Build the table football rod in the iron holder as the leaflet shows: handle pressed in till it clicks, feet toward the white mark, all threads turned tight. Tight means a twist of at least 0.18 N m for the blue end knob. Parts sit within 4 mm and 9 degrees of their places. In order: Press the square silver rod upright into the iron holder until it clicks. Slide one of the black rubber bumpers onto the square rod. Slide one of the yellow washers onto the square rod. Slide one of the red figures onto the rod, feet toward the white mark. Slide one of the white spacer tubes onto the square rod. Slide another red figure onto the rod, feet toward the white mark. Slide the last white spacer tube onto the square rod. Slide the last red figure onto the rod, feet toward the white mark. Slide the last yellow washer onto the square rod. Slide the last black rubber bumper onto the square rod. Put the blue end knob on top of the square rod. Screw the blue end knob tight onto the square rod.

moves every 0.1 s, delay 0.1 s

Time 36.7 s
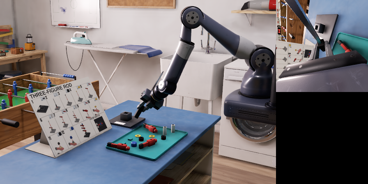C515 R503639684445565553582555517022e560520651

R488495512515475488500
R489496511515475488500
R490496511515477490500
R490495510515478491500
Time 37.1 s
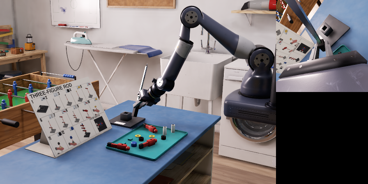C515 R498637689439565545575531558022e561519657

R491496508514481492500
R493496507512484493500
R495497506510487495500
R496497505507490497500
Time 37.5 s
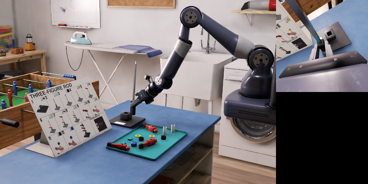C515 R494636692435564540559509581022e562520662

R498498504505493497500
R499498502504495498500
R500498501503497499500
R500498501
